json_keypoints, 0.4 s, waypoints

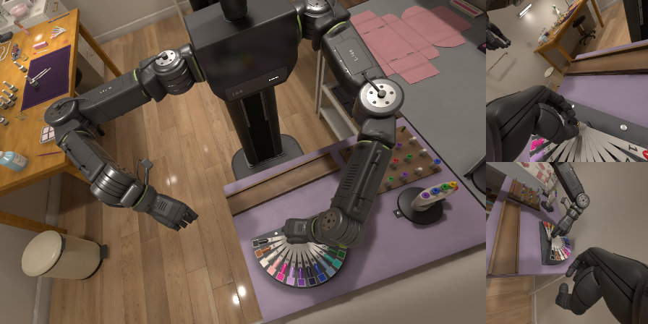R 419 -312 211, 0 0 -100, 65 76 0, 6, tips 15 26 91, 15 53 92, 5 37 62, -8 34 56, -18 33 50. L 528 -50 70, 0 0 -100, 52 86 0, 15, tips 13 -24 104, 20 -50 105, 6 -53 105, -9 -36 47, -18 -35 43. Base. Camera 684 -107 809, -51 -2 -86, 30 93 -20
{"right": {"points": [419.0, -312.1, 330.7, 410.7, -321.7, 210.7, 427.5, -302.1, 210.7], "thumb": [14.7, 26.3, 90.9], "index": [14.9, 52.7, 91.9], "middle": [5.1, 36.8, 62.4], "ring": [-8.3, 34.0, 55.6], "little": [-17.7, 33.2, 49.6]}, "left": {"points": [527.5, -50.3, 190.2, 536.9, -35.4, 70.3, 518.8, -65.3, 70.2], "thumb": [13.1, -24.0, 104.4], "index": [20.3, -49.9, 105.5], "middle": [5.6, -53.2, 105.1], "ring": [-8.8, -35.6, 47.1], "little": [-18.2, -34.9, 42.8]}, "base": [0.0, 0.0, 0.000]}

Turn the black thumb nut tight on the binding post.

{"right": {"points": [419.1, -311.8, 330.7, 410.7, -321.5, 210.7, 427.5, -301.9, 210.7], "thumb": [14.7, 26.4, 90.9], "index": [14.9, 52.5, 91.8], "middle": [5.0, 36.9, 61.9], "ring": [-8.3, 34.0, 55.1], "little": [-17.9, 33.3, 49.3]}, "left": {"points": [528.3, -51.0, 189.6, 529.4, -29.3, 69.8, 528.3, -71.3, 69.5], "thumb": [13.1, -19.7, 104.5], "index": [20.4, -54.4, 105.6], "middle": [5.6, -57.4, 105.2], "ring": [-9.0, -35.8, 46.8], "little": [-17.8, -34.8, 42.7]}, "base": [0.0, -0.1, 0.000]}
